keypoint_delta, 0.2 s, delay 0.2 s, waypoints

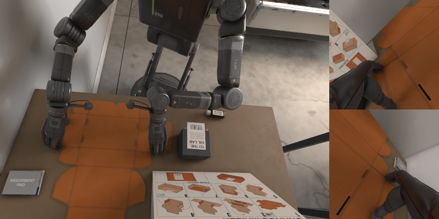R -350 755 217, -23 97 8, -12 5 -99, 96, tips 15 -12 123, 20 106 124, 3 107 125, -13 107 122, -28 104 102. L 32 754 204, 7 100 5, 0 -5 100, 96, tips 15 12 123, 21 -107 124, 4 -109 124, -13 -107 121, -28 -105 102. Base. Camera 1570, 9 90 42, 99 -10 0

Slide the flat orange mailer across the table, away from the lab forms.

R498500510500498504500502504t501500500i501503498m501497502r500500500l500500500 L500500509500499502500501502t500500500i500502501m501506501r500500500l499501500 B422473500
